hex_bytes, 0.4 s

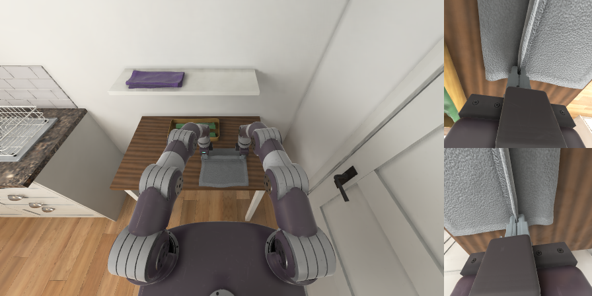R 122 815 566, 0 100 1, 0 -1 100, 5. L -99 816 569, 0 100 0, 0 0 -100, 5. Base. Head 0 52. Camera 846, 0 79 61, 100 0 0

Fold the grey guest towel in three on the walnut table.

8007FD8117FF7F67FFF8B8078098048057F87FFF5B800800800800800
